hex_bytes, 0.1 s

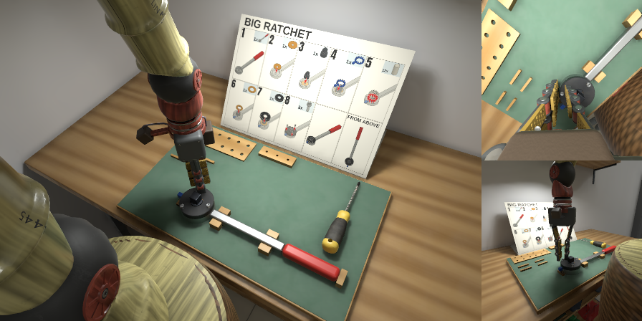R -126 587 456, 0 100 -1, 20 -1 -98, 13. Camera 654, -4 75 66, 100 6 0

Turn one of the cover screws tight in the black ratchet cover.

7FE7EB8047FC804591E5C
